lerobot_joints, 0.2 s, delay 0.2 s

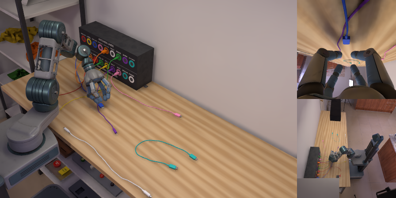R joints -20 -9 31 116 62 53 44, 490 -22 68, -18 -72 -67, 57 -63 52, 42, tips 0 -31 158, 31 0 157, 0 30 157, -30 0 157. Torso joints 576. Base. Camera -324 -940 1026, 63 48 -62, 64 -77 5
{"j1.pos": -20.5, "j2.pos": -9.2, "j3.pos": 31.4, "j4.pos": 115.6, "j5.pos": 61.7, "j6.pos": 52.7, "j7.pos": 43.7, "grip.pos": 26, "thumb_x.pos": 0.0, "thumb_y.pos": -30.8, "thumb_z.pos": 157.6, "index_x.pos": 30.5, "index_y.pos": 0.0, "index_z.pos": 157.3, "middle_x.pos": 0.0, "middle_y.pos": 30.5, "middle_z.pos": 157.0, "ring_x.pos": -30.3, "ring_y.pos": 0.0, "ring_z.pos": 157.2, "t1.pos": 575.6, "forward.pos": 0.0, "left.pos": 0.0, "turn_left.pos": 0.0}

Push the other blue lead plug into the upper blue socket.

{"j1.pos": -20.3, "j2.pos": -8.5, "j3.pos": 38.6, "j4.pos": 116.5, "j5.pos": 58.5, "j6.pos": 48.2, "j7.pos": 50.3, "grip.pos": 26, "thumb_x.pos": 0.0, "thumb_y.pos": -30.3, "thumb_z.pos": 157.8, "index_x.pos": 30.9, "index_y.pos": 0.0, "index_z.pos": 157.4, "middle_x.pos": 0.0, "middle_y.pos": 30.9, "middle_z.pos": 157.1, "ring_x.pos": -30.6, "ring_y.pos": 0.0, "ring_z.pos": 157.4, "t1.pos": 575.7, "forward.pos": -0.1, "left.pos": 0.0, "turn_left.pos": 0.0}
